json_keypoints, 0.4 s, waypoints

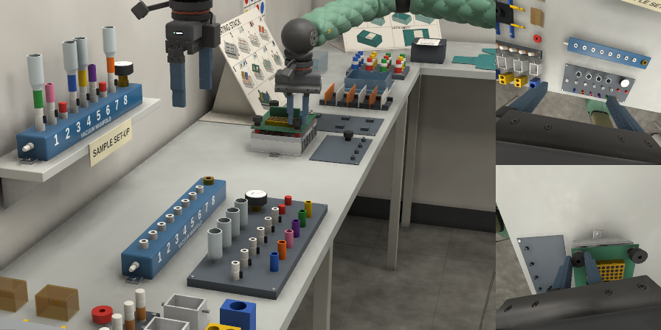R 681 -112 91, 0 0 -100, 99 16 0, 23. L 693 556 329, 0 0 -100, 0 -100 0, 110. Base. Camera 195 1803 678, 29 -90 -34, -95 -31 0
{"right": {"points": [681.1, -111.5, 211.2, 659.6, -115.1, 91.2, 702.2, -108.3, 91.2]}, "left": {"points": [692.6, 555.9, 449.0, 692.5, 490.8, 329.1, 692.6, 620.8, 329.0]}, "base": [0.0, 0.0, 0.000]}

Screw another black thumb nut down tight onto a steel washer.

{"right": {"points": [681.2, -111.1, 210.8, 664.4, -111.0, 90.9, 697.6, -111.8, 90.8]}, "left": {"points": [692.7, 556.3, 448.6, 692.7, 491.2, 328.7, 692.6, 621.2, 328.6]}}
